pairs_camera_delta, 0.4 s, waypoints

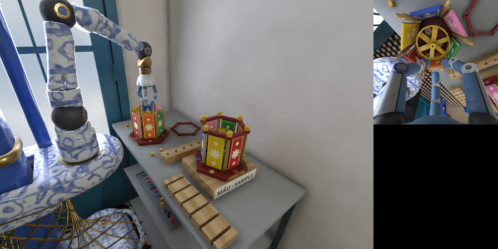R -204 -113 931, -3 90 44, 88 23 -42, 28, tips 0 -22 147, 19 11 146, -19 10 147. Base. Camera 542, 2 -89 -46

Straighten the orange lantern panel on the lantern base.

position x=-2 y=+19 z=-20 rotation rx=-0.2 ry=+23.2 rz=+11.2 thumb thumb_x=+0 thumb_y=+0 thumb_z=+0 index index_x=+0 index_y=+0 index_z=+1 middle middle_x=+0 middle_y=+0 middle_z=+0 | base forward=+0 left=+0 turn_left=+0.0
